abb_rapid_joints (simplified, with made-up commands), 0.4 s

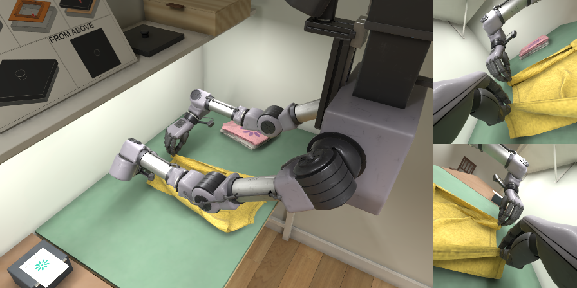R joints 49 -4 47 51 -80 -75, 664 -62 61, 8 31 -95, 24 92 32, 0, tips 15 46 122, 21 58 125, 5 57 125, -11 51 122, -29 52 110. L joints 49 -3 49 51 -80 -74, 663 70 60, 8 -31 -95, -25 91 -32, 0, tips 16 -46 121, 21 -58 126, 5 -56 125, -11 -51 122, -29 -53 110. Torso joints 494. Base. Camera -39 773 938, 41 -68 -61, -85 -52 1
T_ROB_R: MoveAbsJ [49.4,-3.7,47.2,51.0,-79.6,-74.8], v10, fine, tool0;
T_ROB_R: g_MoveTo 0.0;
T_ROB_R: Set_thumb [14.8,46.1,121.6];
T_ROB_R: Set_index [21.4,57.7,125.4];
T_ROB_R: Set_middle [5.0,57.1,125.2];
T_ROB_R: Set_ring [-11.1,50.7,121.5];
T_ROB_R: Set_little [-29.0,51.7,109.6];
T_ROB_L: MoveAbsJ [48.5,-3.0,48.7,51.4,-80.0,-74.1], v10, fine, tool0;
T_ROB_L: g_MoveTo 0.0;
T_ROB_L: Set_thumb [15.9,-45.9,121.2];
T_ROB_L: Set_index [21.4,-58.1,125.6];
T_ROB_L: Set_middle [5.0,-55.7,124.6];
T_ROB_L: Set_ring [-11.1,-50.7,121.6];
T_ROB_L: Set_little [-29.2,-52.6,109.6];
Set_torso [494.3];
Set_base [0.0,0.0,0.0];

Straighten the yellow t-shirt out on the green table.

T_ROB_R: MoveAbsJ [50.6,-4.3,41.5,53.3,-76.1,-78.5], v60, fine, tool0;
T_ROB_R: Set_thumb [18.2,65.6,112.0];
T_ROB_R: Set_index [20.4,40.8,118.3];
T_ROB_R: Set_middle [5.0,48.2,121.1];
T_ROB_R: Set_ring [-11.2,50.6,121.5];
T_ROB_R: Set_little [-29.2,51.6,109.6];
T_ROB_L: MoveAbsJ [49.1,-3.7,44.3,53.4,-76.7,-77.4], v50, fine, tool0;
T_ROB_L: Set_thumb [18.9,-64.7,111.9];
T_ROB_L: Set_index [20.5,-41.5,119.0];
T_ROB_L: Set_middle [5.0,-48.8,121.4];
T_ROB_L: Set_ring [-11.2,-50.6,121.6];
T_ROB_L: Set_little [-29.4,-52.5,109.6];
Set_base [-0.2,0.0,0.0];
